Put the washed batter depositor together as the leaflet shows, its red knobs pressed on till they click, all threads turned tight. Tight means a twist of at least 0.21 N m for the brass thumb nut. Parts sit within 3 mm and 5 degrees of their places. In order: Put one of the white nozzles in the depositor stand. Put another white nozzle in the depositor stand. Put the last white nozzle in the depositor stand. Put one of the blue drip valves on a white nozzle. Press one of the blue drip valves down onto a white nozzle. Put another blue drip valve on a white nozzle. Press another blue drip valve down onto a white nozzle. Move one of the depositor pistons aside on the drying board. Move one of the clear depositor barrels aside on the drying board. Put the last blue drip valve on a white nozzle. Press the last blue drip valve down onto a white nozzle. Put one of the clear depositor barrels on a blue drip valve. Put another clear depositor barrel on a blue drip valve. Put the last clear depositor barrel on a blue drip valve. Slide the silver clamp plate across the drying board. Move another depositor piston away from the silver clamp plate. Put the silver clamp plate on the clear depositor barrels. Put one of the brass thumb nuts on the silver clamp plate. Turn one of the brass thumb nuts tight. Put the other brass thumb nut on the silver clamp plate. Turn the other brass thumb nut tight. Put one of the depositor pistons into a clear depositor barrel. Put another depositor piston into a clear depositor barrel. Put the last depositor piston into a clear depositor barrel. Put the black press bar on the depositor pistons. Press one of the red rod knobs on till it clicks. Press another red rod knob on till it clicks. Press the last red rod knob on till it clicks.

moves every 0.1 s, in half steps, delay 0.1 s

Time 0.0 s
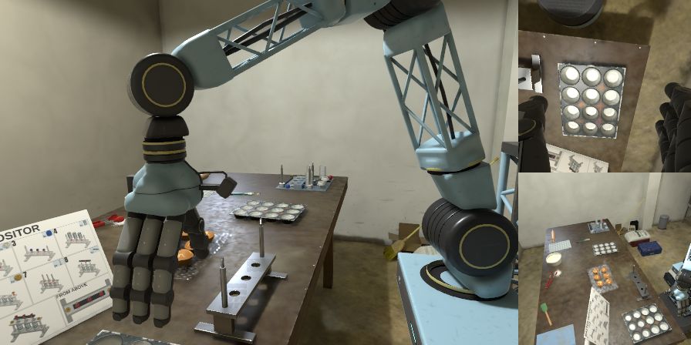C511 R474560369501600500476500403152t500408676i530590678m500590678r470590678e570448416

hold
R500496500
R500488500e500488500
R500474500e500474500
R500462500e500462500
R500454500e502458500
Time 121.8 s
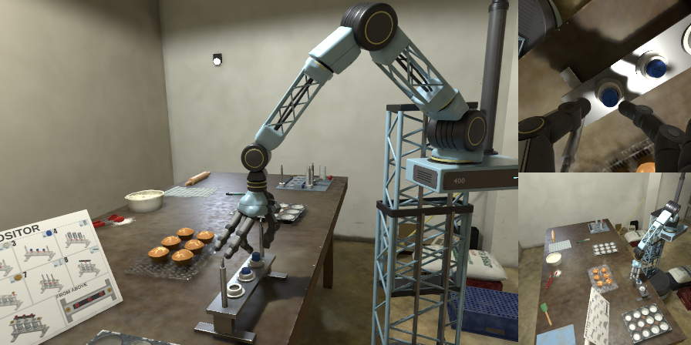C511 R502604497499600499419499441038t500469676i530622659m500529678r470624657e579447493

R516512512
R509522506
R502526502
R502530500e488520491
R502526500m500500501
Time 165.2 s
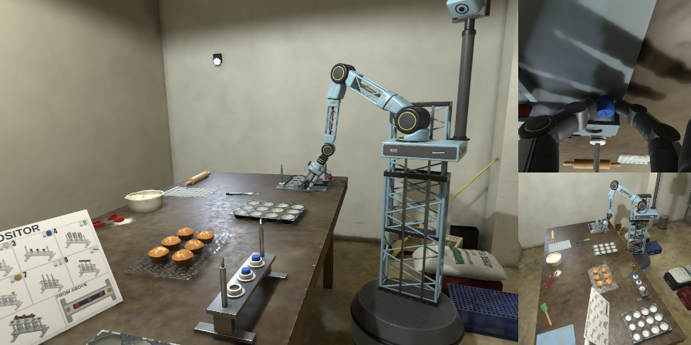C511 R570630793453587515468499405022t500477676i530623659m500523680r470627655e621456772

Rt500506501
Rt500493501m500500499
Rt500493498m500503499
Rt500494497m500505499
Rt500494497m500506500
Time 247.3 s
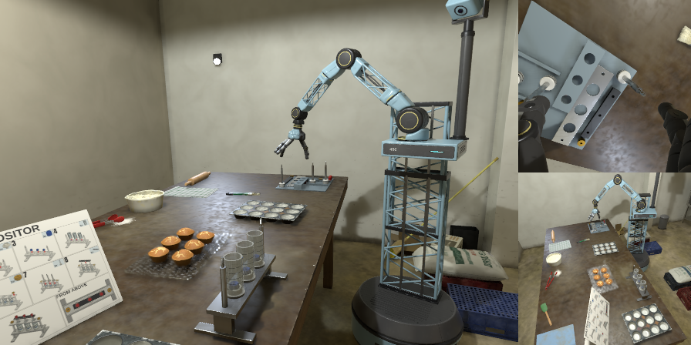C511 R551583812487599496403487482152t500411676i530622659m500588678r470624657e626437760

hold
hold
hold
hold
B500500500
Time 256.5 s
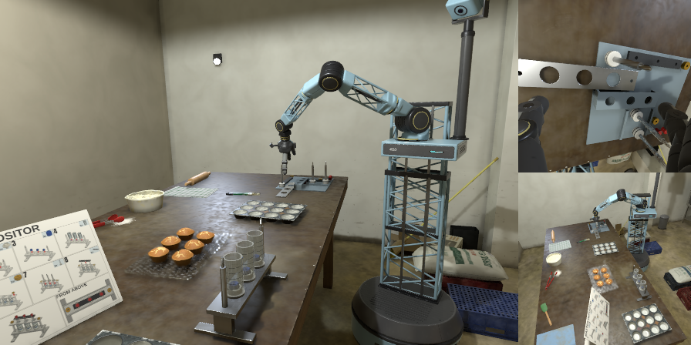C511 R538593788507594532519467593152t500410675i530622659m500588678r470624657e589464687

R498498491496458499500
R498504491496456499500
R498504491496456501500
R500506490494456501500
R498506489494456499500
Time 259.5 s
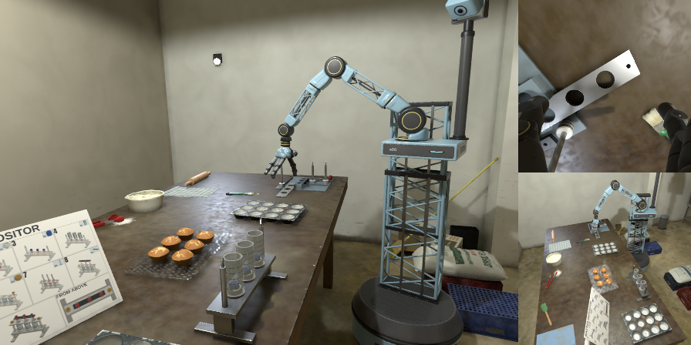C511 R532607772495600495424493435152t500410675i530622659m500588678r470624657e607450748

R494516489505456497500
R496516489505458497500
R497516487503460497500
R498522491503468497500
R499528496502476498500
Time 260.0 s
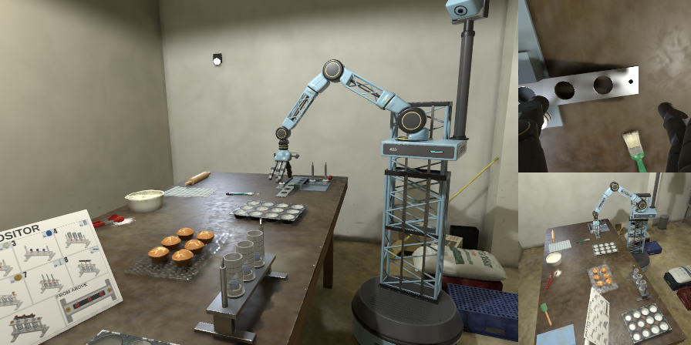C511 R531612769500600497455497411152t500410675i530622659m500588678r470624657e604455750

R499536496502486498500
R500542498500492500500
R498540498500496500500
R500534500
R500520498
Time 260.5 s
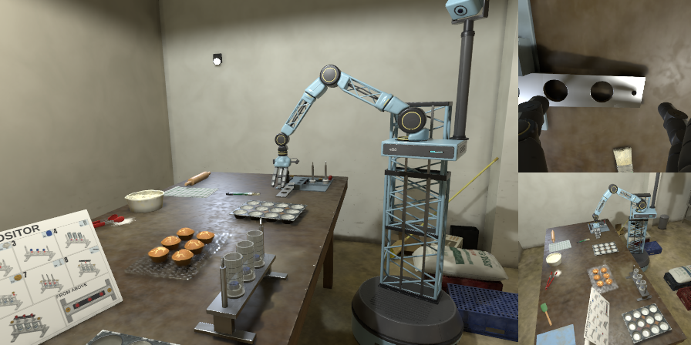C511 R531621768502600498468499405152t500410675i530622659m500588678r470624657e600461751

hold
hold
hold
hold
R500512500
R500524498
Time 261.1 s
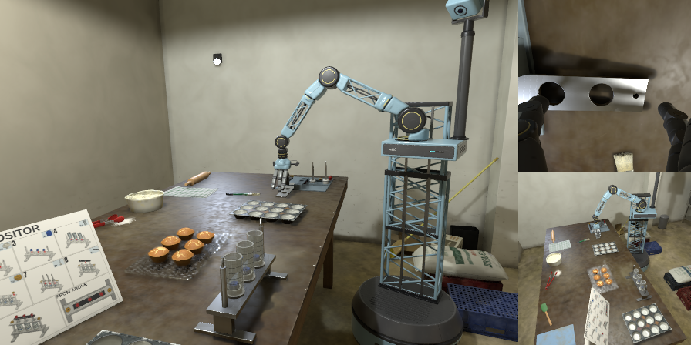C511 R531624768501600498468499405152t500410675i530622659m500588678r470624657e599463751

R498534498
R498536498502500502500
R500532498
R502524498
R500512500
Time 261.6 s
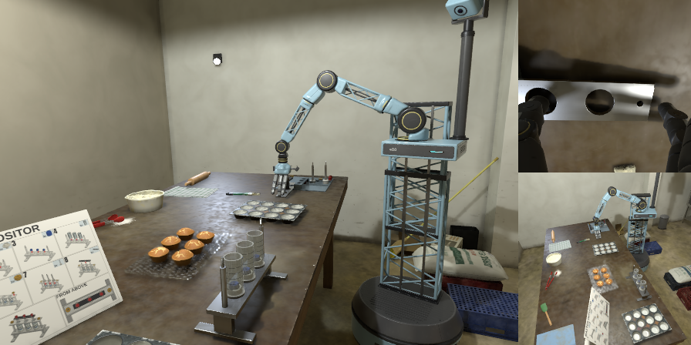C511 R531632767501600499468499405152t500410675i530622659m500588678r470624657e596469752

hold
hold
Rt500503501i500502498m500499500
Rt500506501m500496500
Rt500510500m500492499
Rt500511500m500490500
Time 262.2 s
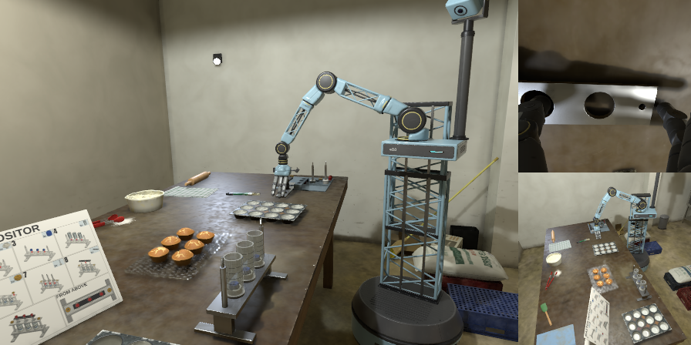C511 R531633767501600499467499405144t500415676i530621660m500583679r470624657e595470752

Rt500504501m500494502r500500501
Rt500512504i500499500m500480505r500496504
Rt500522505i500496503m500463504r500493506
Rt500525504i500494505m500459503r500493506
Rt500526503i500495504m500459502r500492506
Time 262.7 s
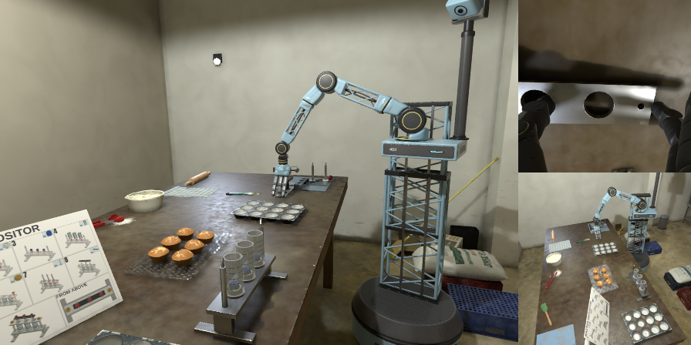C511 R531633767501600499468499405134t500420677i530615665m500577680r470620661e595469751

Ri500496503m500459501r500492506
Ri500496503r500492506
Rr500492505
Ri500498502r500492505
R500504500r500492504
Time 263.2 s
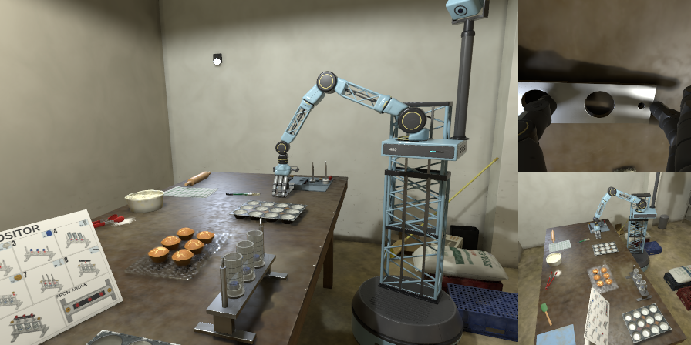C511 R531633767500600498468498405131t500421677i530609669m500576680r470608670e596469752

R500496498m500463502r500493504
R501490496t500527501i500497502m500464499r500493503
R501478496t500523500i500496502m500468499r500494503
R500466500t500520501m500470500r500495502
R500454500t500513501i500497501m500477501r500496502
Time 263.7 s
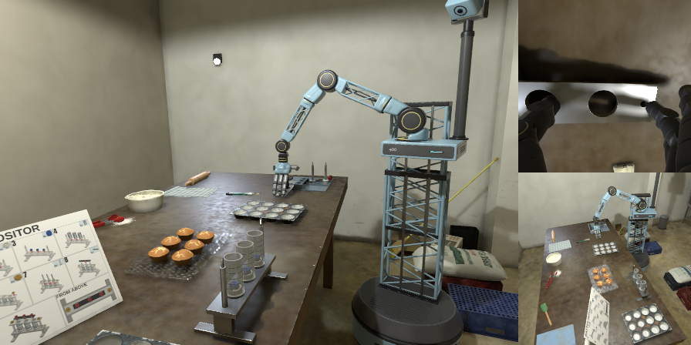C511 R531630767500600497468498405121t500426678i530604672m500571680r470597675e597467753

R500440500t500508501i500496502m500484501
R500422500t500508501i500495503m500485501
R500410500t500515501i500496502m500473500r500502499
R496408499500504500500t500492498i500524483m500514497r500531480
R492410500500508500500i500524483
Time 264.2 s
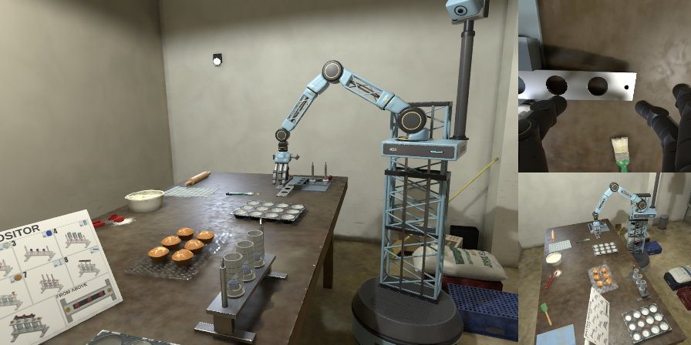C511 R530611767500600499467499405093t500436678i530600674m500552680r470596676e603455750

R489430502500510500500i500520486m500521498
R494466501
hold
R500504500498500498500
R500500500
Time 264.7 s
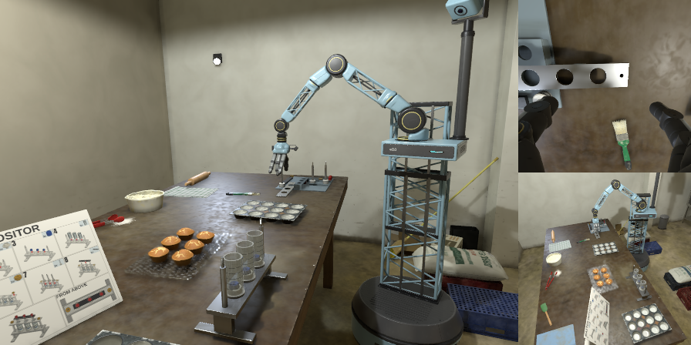C511 R529599768500600499462499407129t500423676i530624657m500575678r470625657e608448747

hold
hold
R502516500t500499500
R504532501500498500500t500496500m500504500
R503546503502496500500t500492500m500507500
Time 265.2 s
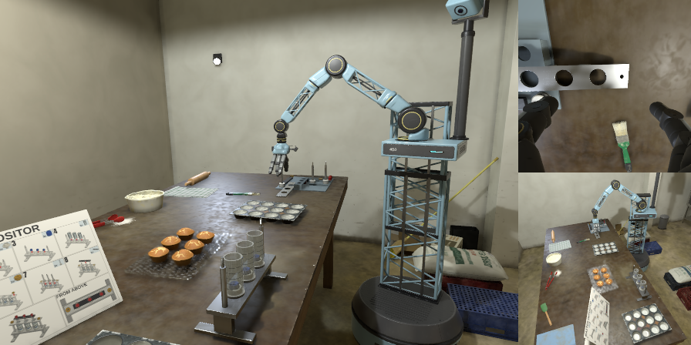C511 R529602768500600498463498407131t500422676i530624657m500576678r470625657e607450748

R505552503502494500500t500490500m500510500
R506556501t500491500m500508500
R506554501500496500500
R505554503502496500500
R505552503502496500500
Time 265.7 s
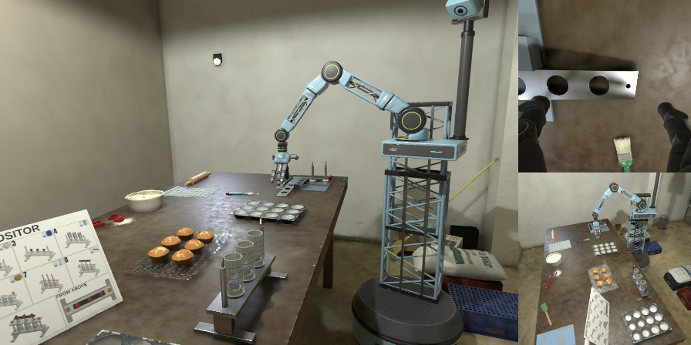C511 R530615768501600499466499406152t500411676i530624657m500587678r470625657e603457750

R504542501502496500500
R504530501
R502514500
hold
hold
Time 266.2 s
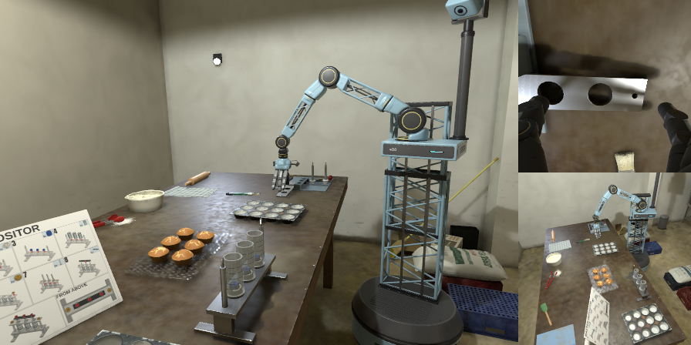C511 R531624769501600500468500405152t500410676i530624657m500587678r470625657e599463751

hold
R500516500
R500530500
R502534500498500500500
R500528500
R500522500500500502500
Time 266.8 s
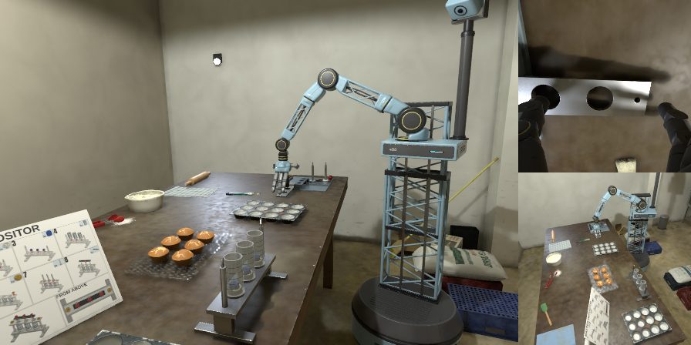C511 R531629769501600499468500405152t500410676i530624657m500587678r470625657e597466752

R500520498
R500516500
R502514500
hold
hold
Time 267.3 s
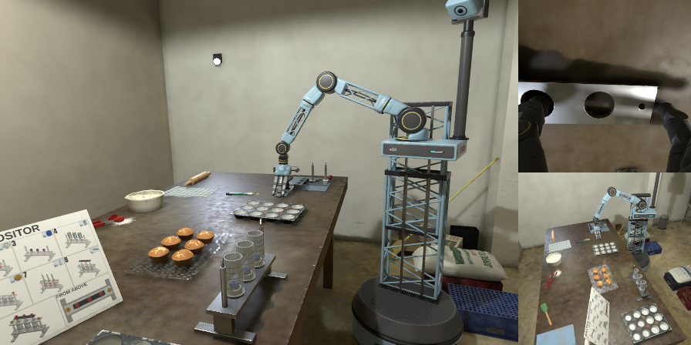C511 R531634769500600499468499405152t500410676i530624657m500587678r470625657e596470753

Rt500501500
R500502500
Rt500503501m500499500
Rt500506501m500495500
Rt500509500m500491500
Rt500511500m500489500
Rt500505502m500492503r500499501
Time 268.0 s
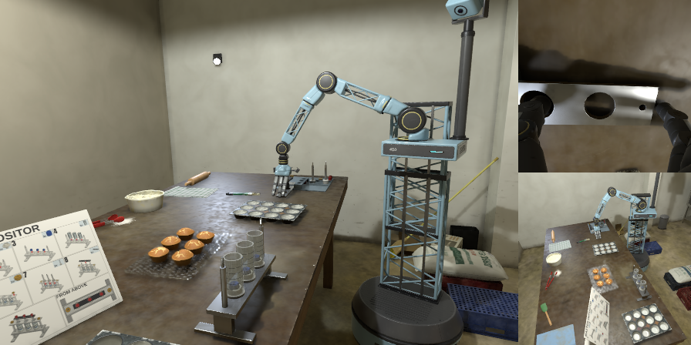C511 R531634769500600499468500405147t500413676i530624657m500584678r470625657e596470752

Rt500515504i500494505m500476504r500496503
Rt500525505i500493506m500461504r500492506
Rt500527504i500492506m500458502r500493506
Rt500527503i500492506m500459501r500492506
Rt500527503i500492506m500458501r500492506
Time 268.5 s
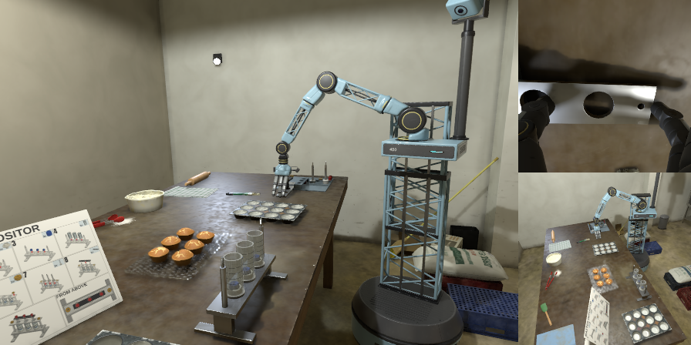C511 R531633769500600499468499405134t500420677i530618663m500577679r470618662e596470753

Ri500492505r500492506
Ri500492505r500492505
Ri500492505r500492505
R502508498i500492505
Ri500492504r500494503
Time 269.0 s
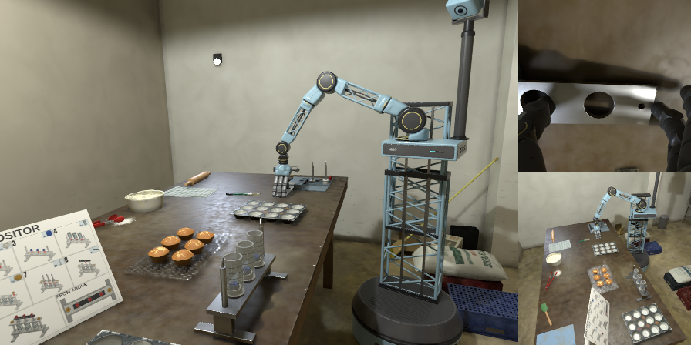C511 R531633769500600499468499405133t500420677i530605671m500577679r470606671e596470753

hold
Ri500496502r500496502
R502510500i500496501r500496502
hold
hold
R502506500r500498501
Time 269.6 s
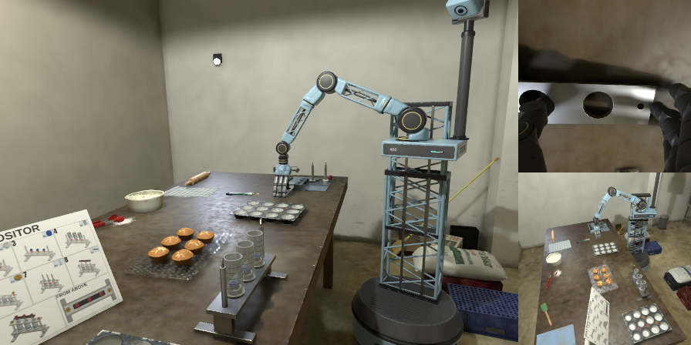C511 R531633769500600499468499405133t500419677i530594676m500576679r470598675e596470753

R502500500
R502496500
R502492500
R500488500
R501494496t500526501m500464499r500499500
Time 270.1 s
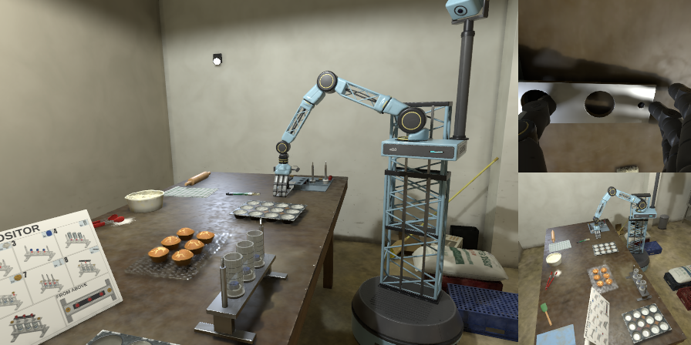C511 R531632769499600498468498405122t500424678i530594676m500568680r470596676e597469754

R498492498
hold
Rt500524501m500461499r500499500
hold
hold
